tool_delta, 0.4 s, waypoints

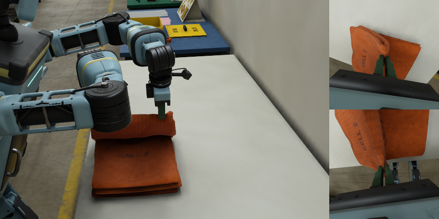R -225 567 1196, -1 97 24, 9 24 -97, 7. L -29 567 1209, -2 97 23, 9 23 -97, 7. Base. Camera 1584, -1 41 91, 100 3 0

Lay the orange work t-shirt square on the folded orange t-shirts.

R500612575513501500501 L499612578513500500501 B500500500
